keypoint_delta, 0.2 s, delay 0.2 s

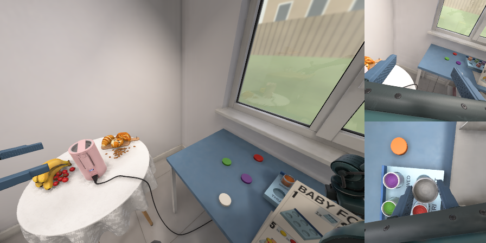R 552 491 187, 29 93 -23, -60 -1 -80, 47. L -388 252 232, 64 19 75, 76 1 -65, 110. Base. Camera 1387, 0 51 86, 100 0 0

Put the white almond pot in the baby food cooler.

R482508523494500499511501512 L500500500 B500500500
